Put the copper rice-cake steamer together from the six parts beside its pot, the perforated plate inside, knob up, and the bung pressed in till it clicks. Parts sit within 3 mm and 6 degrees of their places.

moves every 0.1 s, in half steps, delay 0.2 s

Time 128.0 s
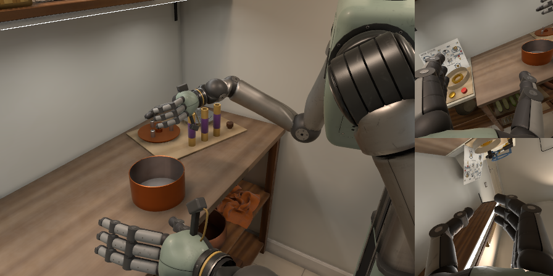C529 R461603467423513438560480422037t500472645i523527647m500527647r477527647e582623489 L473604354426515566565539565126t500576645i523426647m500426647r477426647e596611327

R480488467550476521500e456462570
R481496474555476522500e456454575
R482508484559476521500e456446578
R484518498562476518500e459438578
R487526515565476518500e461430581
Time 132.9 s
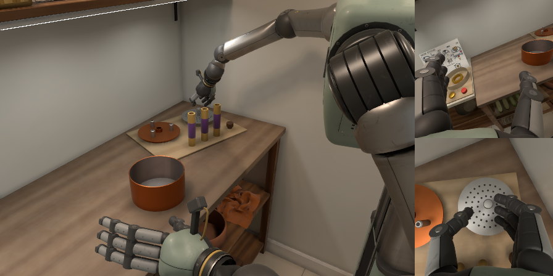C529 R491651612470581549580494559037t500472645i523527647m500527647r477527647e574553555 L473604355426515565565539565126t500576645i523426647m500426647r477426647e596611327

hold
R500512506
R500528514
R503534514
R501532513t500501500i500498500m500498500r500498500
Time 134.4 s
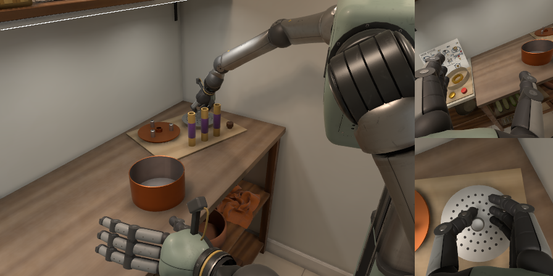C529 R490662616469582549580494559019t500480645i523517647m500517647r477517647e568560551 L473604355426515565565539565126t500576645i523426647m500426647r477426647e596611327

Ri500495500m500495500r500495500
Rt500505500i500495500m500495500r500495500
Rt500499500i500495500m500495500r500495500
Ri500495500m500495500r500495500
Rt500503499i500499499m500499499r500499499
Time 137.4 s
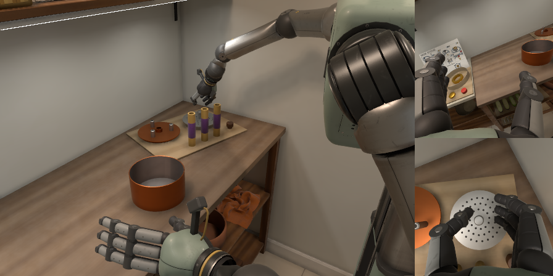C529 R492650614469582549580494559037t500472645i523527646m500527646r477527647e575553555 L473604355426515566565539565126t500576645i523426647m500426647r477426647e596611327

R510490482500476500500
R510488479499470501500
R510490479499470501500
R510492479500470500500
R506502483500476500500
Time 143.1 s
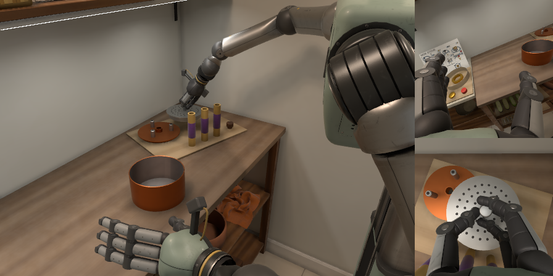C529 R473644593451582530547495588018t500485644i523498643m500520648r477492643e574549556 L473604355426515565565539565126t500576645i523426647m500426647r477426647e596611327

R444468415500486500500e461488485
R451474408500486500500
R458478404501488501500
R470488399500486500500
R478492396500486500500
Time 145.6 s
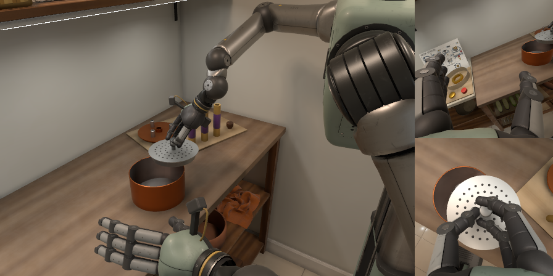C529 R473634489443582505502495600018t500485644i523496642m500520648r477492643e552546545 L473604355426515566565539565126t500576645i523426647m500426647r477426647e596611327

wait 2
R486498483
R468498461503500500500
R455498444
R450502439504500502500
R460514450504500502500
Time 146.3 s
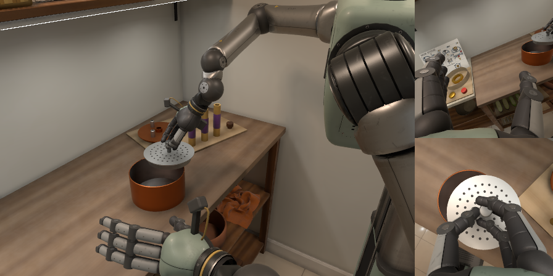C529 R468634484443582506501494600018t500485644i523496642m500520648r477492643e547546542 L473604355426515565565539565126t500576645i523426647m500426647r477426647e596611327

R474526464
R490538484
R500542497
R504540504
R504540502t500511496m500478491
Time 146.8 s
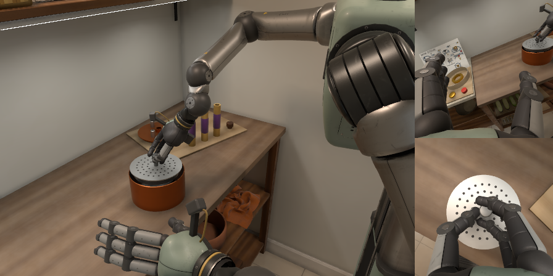C529 R460642474443582508502492600018t500485644i523496642m500520648r477492643e535551530 L473604354426515566565539565126t500576645i523426647m500426647r477426647e596611327

R503546500
R504556499
R503554500
R504550502
R503538500
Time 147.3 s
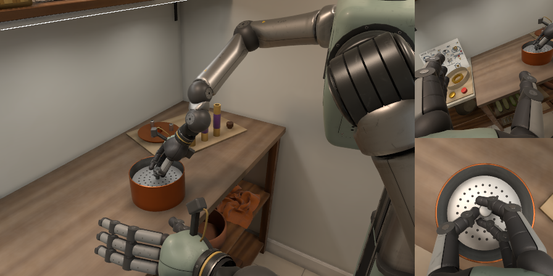C529 R460655474443582508502492600018t500484644i523496642m500520648r477492643e535558528 L473604354426515565565539565126t500576645i523426647m500426647r477426647e596611327

R504526502
R501512501
R503502500
hold
hold
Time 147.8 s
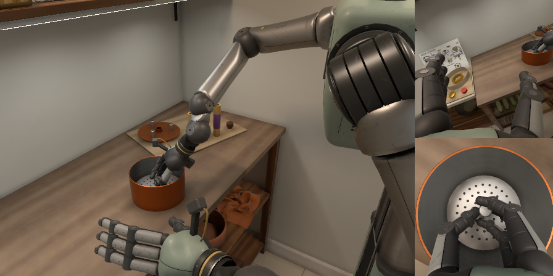C529 R460663474442581507502492600018t500484644i523496642m500520648r477492643e535563526 L473604354426515566565539565126t500576645i523426647m500426647r477426647e596611327

R503500503
R504500504
hold
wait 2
R501500501501500499500t500506498m500489496
Rt500499500m500499500
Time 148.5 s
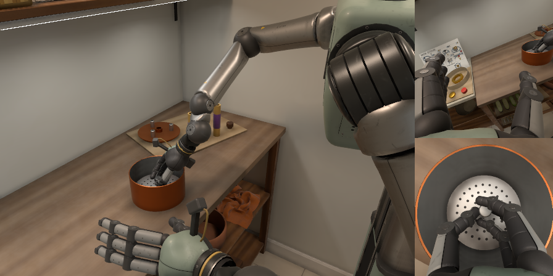C529 R460663475442581507501492600018t500484644i523496642m500519648r477492643e535563526 L473604354426515566565539565126t500576645i523426647m500426647r477426647e596611327

Ri500501500m500501500r500501500
Rt500499500
R503500500t500499500i500502500m500500499r500502500
Rt500499500i500502500m500501500r500502500
Rt500495500i500506501m500504500r500506501
Rt500490500i500516503m500507499r500516503
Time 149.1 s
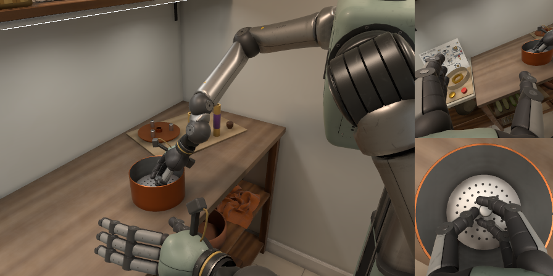C529 R460664475443582508501491600022t500482645i523497642m500522648r477493642e535563526 L473604354426515566565539565126t500576645i523426647m500426647r477426647e596611327

Rt500487500i500520503m500509499r500524503
Rt500488500i500521503m500508499r500528503
Rt500493500i500517502m500504500r500520502
Rt500498500i500511502m500501500r500513501
Rt500501500i500507501m500498500
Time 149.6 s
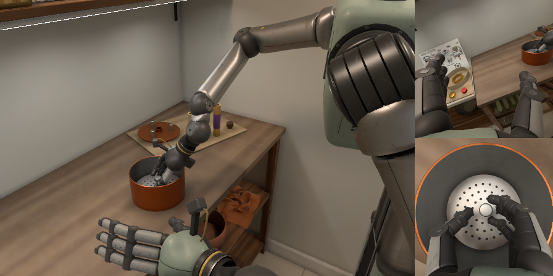C529 R460664475443582508501491600043t500470645i523518645m500531647r477517646e535563526 L473604354426515566565539565126t500576645i523426647m500426647r477426647e596611327

Rt500502500
Rt500502500m500497500r500502500
Rt500502500m500497500
Rm500497500
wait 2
R501480501
R501458501
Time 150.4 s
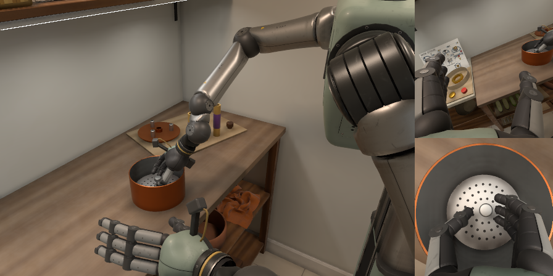C529 R460664475443582508501491600038t500471645i523527647m500527647r477527647e535563526 L473604354426515566565539565126t500576645i523426647m500426647r477426647e596611327

R501434501
R503422500
R503434500
R501452501
R500474500
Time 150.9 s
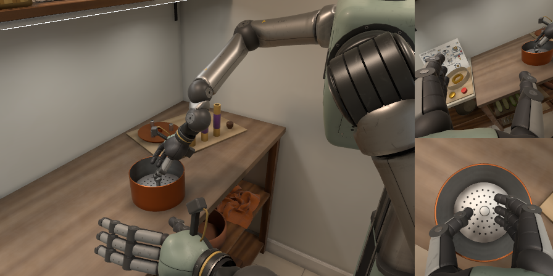C529 R460651475443582508501491600038t500471645i523527647m500527647r477527647e535556529 L473604354426515566565539565126t500576645i523426647m500426647r477426647e596611327

R501492499
hold
hold
hold
Rt500493503i500510502m500507502r500510502
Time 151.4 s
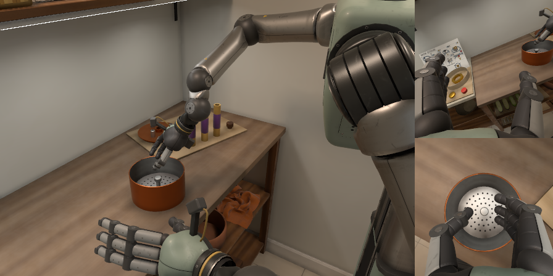C529 R460645475443582508501491600038t500471645i523527647m500527647r477527647e535553530 L473604354426515566565539565126t500576645i523426647m500426647r477426647e596611327

Rt500478505i500531503m500522504r500531503
Rt500462503i500562491m500537502r500562492
Rt500462499i500558487m500540498r500558487
Rt500469496i500541485r500540485
Rt500481495i500518489m500515496
Ri500513490r500512491
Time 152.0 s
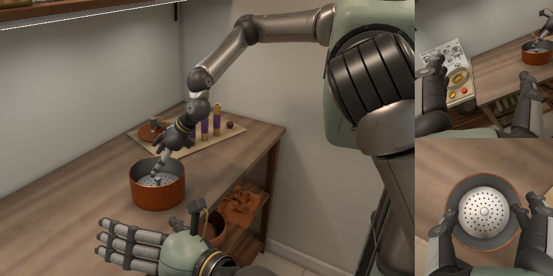C529 R460645475443582508501491600109t500438649i523585641m500565650r477585642e535553530 L473604354426515566565539565126t500576645i523426647m500426647r477426647e596611327

Rt500496498r500510492 L503498500
R504496504t500500499m500499500
R507484524500506500500t500504499m500495500
R510470546500512500500t500508500m500492500
R520460570499518501500t500510500m500490500
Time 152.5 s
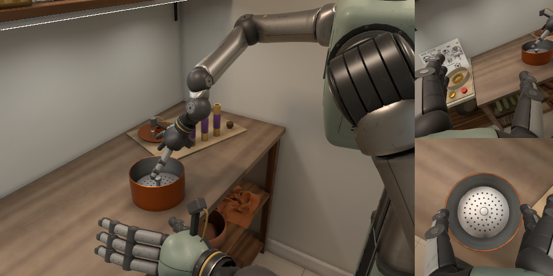C529 R460645475443582508502491600126t500426645i523602630m500573647r477602630e535553530 L473604354426515566565539565126t500576645i523426647m500426647r477426647e596611327

R533458587500522500500t500511500m500490500
R543462594500524500500t500509499m500489499
R550468596500526500500t500507499m500489499e551472542
R559480593500528500500t500506500m500489500
R562486588500528500500t500506500m500490500
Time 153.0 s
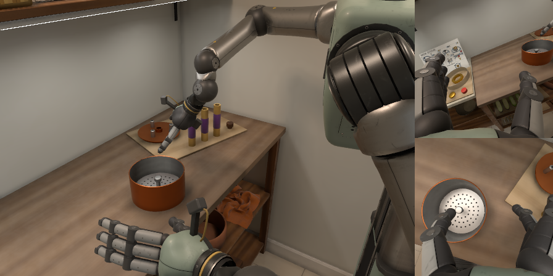C529 R468635497445582518521492597100t500439645i523602629m500557647r477602629e545547540 L473604354426515566565539565126t500576645i523426647m500426647r477426647e596611327

R567490588501528499500t500507500m500489500
R569492586501528499500t500508500m500488500
R569496586501528499500t500509500m500488500
R569496586501528499500t500509500m500488500
R570496588500530500500t500509500m500495500
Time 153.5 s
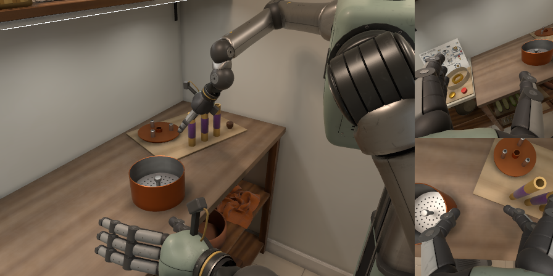C529 R485632521452582532545492589076t500447645i523602629m500541646r477602629e561544551 L473604354426515566565539565126t500576645i523426647m500426647r477426647e596611327

R569496586500528500500t500509500m500495500
R569496586501528499500t500509499e566490520
R569496586501530499500t500509499
R567496585500530500500t500502500
R569494586500528500500t500504500i500499501m500491499r500498501
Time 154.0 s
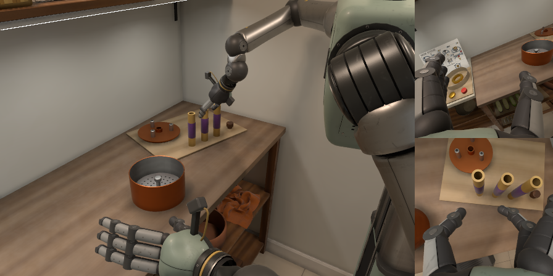C529 R504631545463582544567492574056t500459645i523602629m500532647r477602629e581542558 L473604355426515566565539565126t500576645i523426647m500426647r477426647e596611327

R569494586500528500500t500501500i500501500m500499500r500501500
R569494586501528499500t500505500m500501500
R569496586501528499500
R565502585500526500500
R562514588500524500500
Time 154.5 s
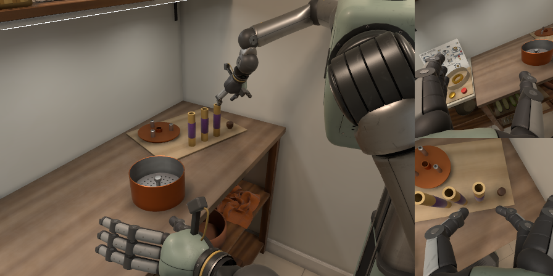C529 R523630569476582552584492553048t500464645i523603629m500530646r477603629e601542560 L473603355426515566565539565126t500576645i523426647m500426647r477426647e596611327

R552530583503518500500
R530560569504506502500
R503584550506492503500
R482594528507484504500e473514504
R473594512507480504500e458520502
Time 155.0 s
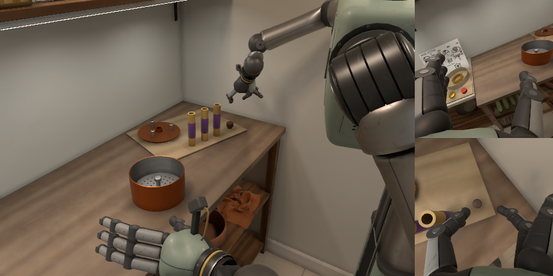C529 R535640591483581556591492540048t500466645i523602630m500531646r477603629e613543559 L474603355426515566565539565126t500576645i523426647m500426647r477426647e596611327

R473578504506482503500
R486560500504488502500
R493528498
R499508496
hold
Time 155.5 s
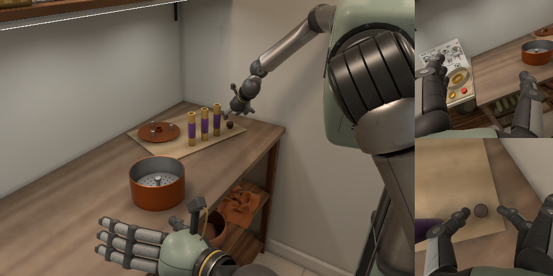C529 R529661595474578557585491552048t500466645i523602630m500531646r477603629e604549560 L473604355426515565565539565126t500576645i523426647m500426647r477426647e596611327

hold
hold
hold
R497498497
hold
hold
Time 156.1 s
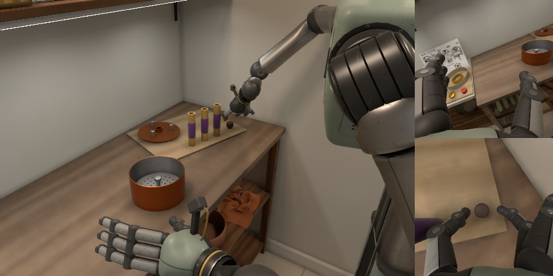C529 R529662595474578557585491552048t500466645i523602630m500531646r477603629e603549560 L473604355426515565565539565126t500576645i523426647m500426647r477426647e596611327

hold
R499518499
R497538500499500499500t500502500i500501499m500499500
R497544500t500505500m500495500
R497532500
R501518499t500505500m500495500
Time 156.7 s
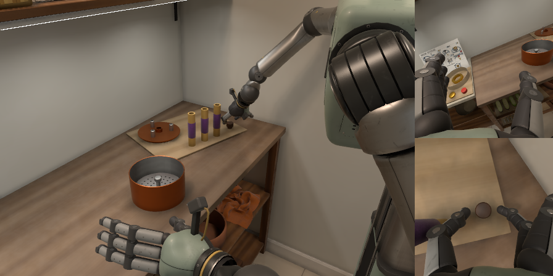C529 R528667595474579556585491552047t500467645i523601630m500531646r477603629e599551559 L473604355426515565565539565126t500576645i523426647m500426647r477426647e596611327

Rt500505500m500495500
Rt500505500m500495500
Rt500505500m500495500
Rt500505500m500495500
Rt500501500m500499500
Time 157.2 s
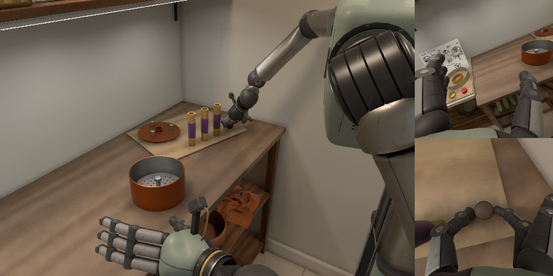C529 R528671595474579556585491552033t500473645i523601631m500524646r477603629e596554559 L473603355426515565565539565126t500576645i523426647m500426647r477426647e596611327

Rt500512496i500500499m500482494r500497503
R501498499t500523490i500497502m500466483r500495505
Rt500531485i500494505m500455473r500494505
Ri500494505m500457474r500494505
Rt500531485i500496503m500456473r500494505
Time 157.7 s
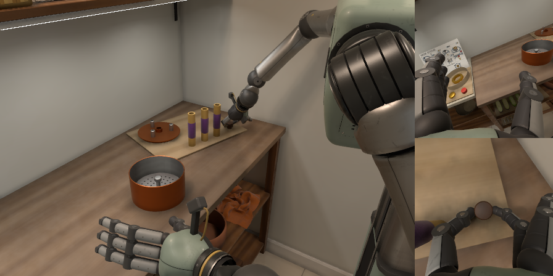C529 R527671595474579556585491552027t500476644i523597634m500521646r477600631e596553559 L473604355426515565565539565126t500576645i523426647m500426647r477426647e596611327

Ri500496503r500494505
Rt500530486r500493505
R503496500
hold
Ri500499501r500496502
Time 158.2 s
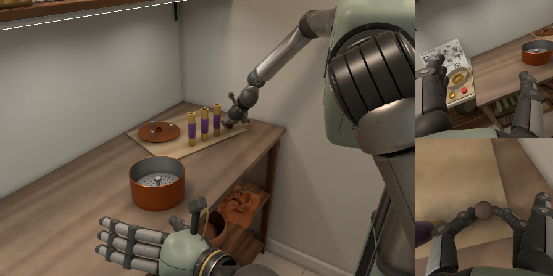C529 R527671595474579556585491552026t500477644i523590639m500521646r477591639e596554559 L473604355426515565565539565126t500576645i523426647m500426647r477426647e596611327

hold
Rr500496503
R500486497r500495503
R500464500
R491440511500496500500r500501499
R475426526500492500500r500501499
R462420539500490500500r500500499
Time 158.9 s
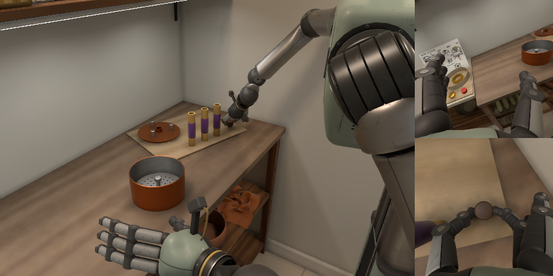C529 R527667596474579556585491552026t500477644i523589640m500521646r477583644e598552559 L473604355426515565565539565126t500576645i523426647m500426647r477426647e596611327

R458422546500490500500
R445428541500486500500r500497502
R429440529500480500500r500495502
R416460508500474500500e456492500
R407478489501472501500r500498501e443494499
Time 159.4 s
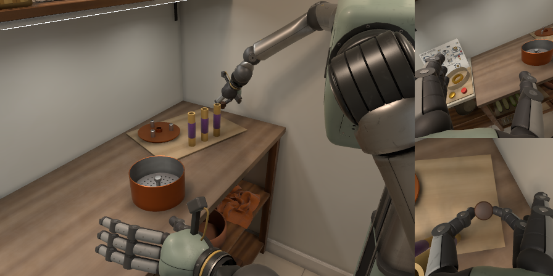C529 R517647606469579553580491560026t500477644i523589640m500521646r477582643e602546560 L473604355426515566565539565126t500576645i523426647m500426647r477426647e596611327

R407496475501470501500r500499500
R409510465500468500500
R412518460500470500500
R413522456501470501500
R415526454501470501500
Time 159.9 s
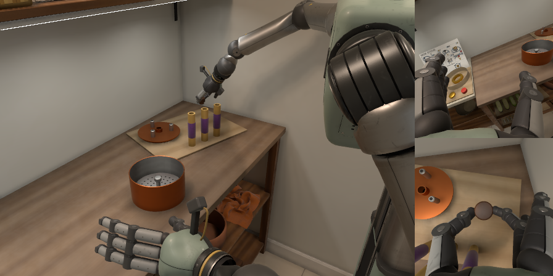C529 R492644603456579543561491579026t500477644i523589640m500521646r477578645e587546559 L473604355426515565565539565126t500576645i523426647m500426647r477426647e596611327

R413526456499470501500
R413526456500470500500
R413524456500470500500
R416526456500470500500
R418526457500472500500
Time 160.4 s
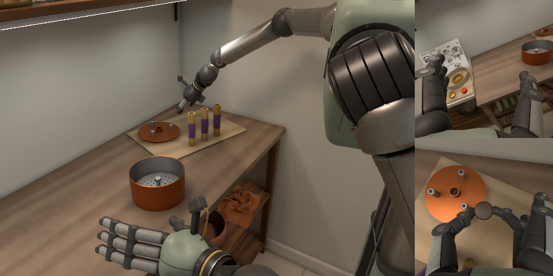C529 R468651591446579529536491593026t500477644i523589640m500521646r477577645e568552553 L473604355426515565565539565126t500576645i523426647m500426647r477426647e596611327

R436526465501478501500e429532449
R457528475501484501500e443532452
R478520488
R494508494499498501500
hold
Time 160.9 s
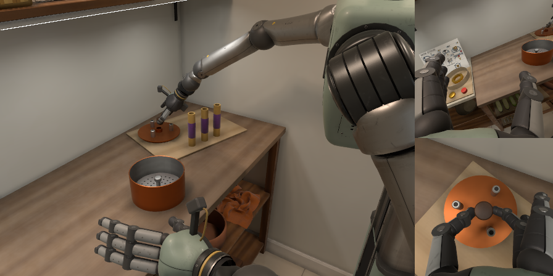C529 R448659581440579516514491599026t500477644i523589640m500521646r477577645e549561541 L473604354426515565565539565126t500576645i523426647m500426647r477426647e596611327

hold
R501498499
hold
hold
R501502501499500487500
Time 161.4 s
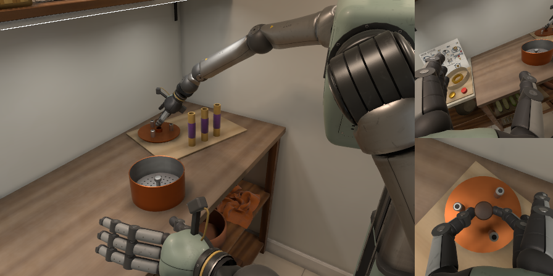C529 R447660581440579515513492599026t500477644i523589640m500521646r477577645e548562539 L473604355426515565565539565126t500576645i523426647m500426647r477426647e596611327

R498508504496500476500
R497512503498500480500
R497510497500500489500e461554430
R497502500e485536461
R500500500e500512494
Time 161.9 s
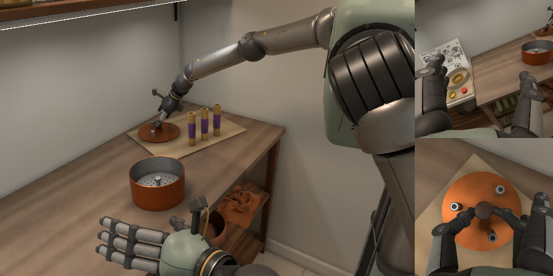C529 R446662581449585513512492599026t500477644i523589640m500521646r477577645e539568528 L473604355426515565565539565126t500576645i523426647m500426647r477426647e596611327

R507506499501500510500e518476536
R511508497504500518500
R510510496504500518500
R510514496503500514500
R509514497503500509500
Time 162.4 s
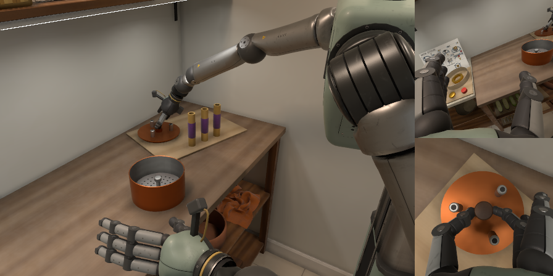C529 R446664581446583514512491599026t500477644i523589640m500521646r477577645e541567531 L473604354426515566565539565126t500576645i523426647m500426647r477426647e596611327

R506510497
hold
hold
R504520499
R504530499
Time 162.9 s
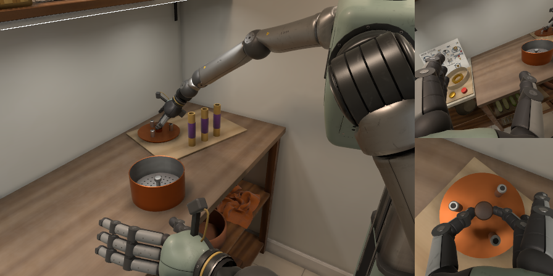C529 R446664581440578516513490599026t500477644i523589640m500521646r477577645e544566534 L473604354426515566565539565126t500576645i523426647m500426647r477426647e596611327

R506534497
R509540497
hold
R506530497
R506518497
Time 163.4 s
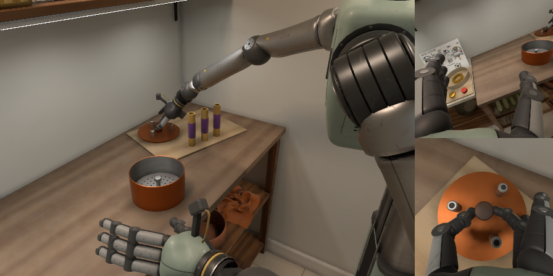C529 R446666581439577516513490599026t500478643i523589640m500521645r477577645e543571531 L474604354426515566565539565126t500576645i523426647m500426647r477426647e596611327

R507502499
R504492499
R506480497
R506466497
R503454497
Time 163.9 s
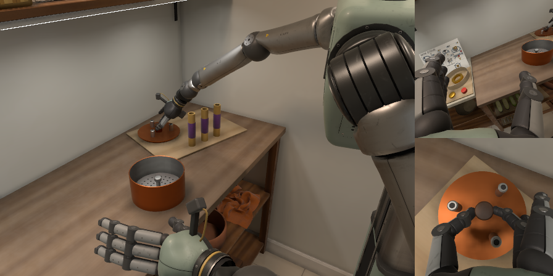C529 R446666581440578516513490599026t500478644i523589640m500521646r477577645e544567534 L473604355426515565565539565126t500576645i523426647m500426647r477426647e596611327

R503466497
R501482499
hold
hold
hold
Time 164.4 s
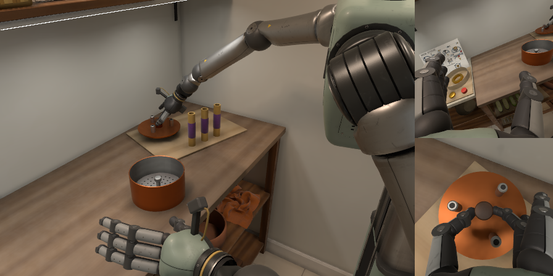C529 R447660581440579516513490599026t500478644i523589640m500521646r477577645e546560538 L474603354426515565565539565126t500576645i523426647m500426647r477426647e596611327

hold
hold
hold
hold
R500476486
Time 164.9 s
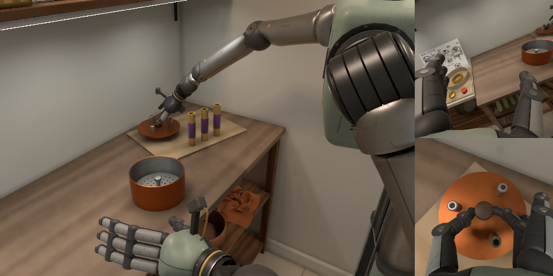C529 R447660581440579516513490599026t500478644i523589640m500521646r477577645e546559538 L473604355426515565565539565126t500576645i523426647m500426647r477426647e596611327

R499456467500498500500
R496442443
R496442424500496500500
R492438411499496501500
R495444408499496501500
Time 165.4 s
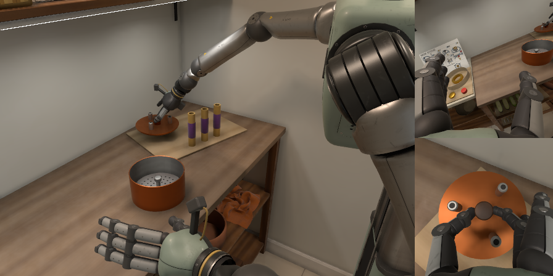C529 R446653575440579515512490599026t500478644i523589640m500521646r477577645e548551542 L473604355426515566565539565126t500576645i523426647m500426647r477426647e596611327

R499452404500494500500e511466509
R506460403500494500500e511478509
R512470400499496501500e506484506
R518478397499496501500
R525488396500494500500t500530485m500456474
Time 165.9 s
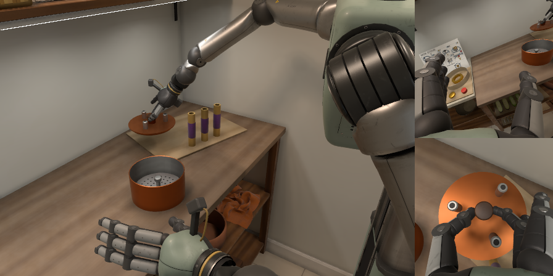C529 R445640550439578513508490599026t500478644i523589640m500521646r477577645e551539545 L473604354426515566565539565126t500576645i523426647m500426647r477426647e596611327

R529494397500494500500
R533496402497494500500
R539496402497494500500
R546496406499496501500
R550496408499496501500
